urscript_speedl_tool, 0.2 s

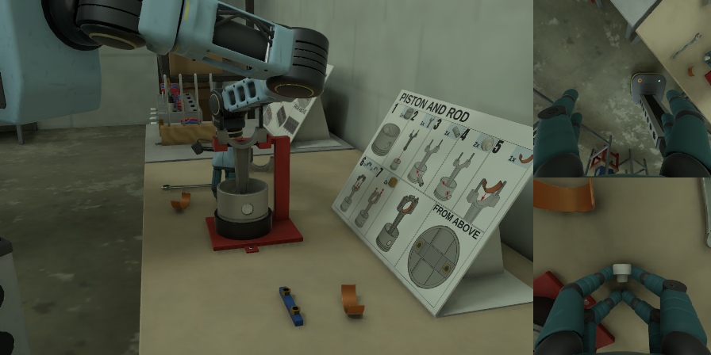R -83 398 1011, 0 100 1, 29 -1 96, 18, tips 19 -17 131, 19 17 131, -19 6 130, -19 -6 130. L -519 -5 1216, 0 100 0, 85 0 -53, 112, tips 19 66 131, 19 -66 131, -19 -66 131, -19 66 131. Base. Camera 416, 0 33 95, 100 0 0

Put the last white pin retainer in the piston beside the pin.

speedl(in_tool([0.000, 0.000, 0.000, 0.00, 0.00, 0.00]), a=5) # right
rq_move(220) # right
set_thumb([0.000, -0.020, 0.005]) # right
set_index([0.000, 0.030, 0.010]) # right
set_middle([0.000, 0.022, 0.010]) # right
set_ring([0.000, -0.021, 0.009]) # right
speedl(in_tool([0.000, 0.000, 0.000, 0.00, 0.00, 0.00]), a=5) # left
rq_move(0) # left
set_thumb([0.000, 0.000, 0.000]) # left
set_index([0.000, 0.000, 0.000]) # left
set_middle([0.000, 0.000, 0.000]) # left
set_ring([0.000, 0.000, 0.000]) # left
set_base([0.000, 0.000, 0.00])
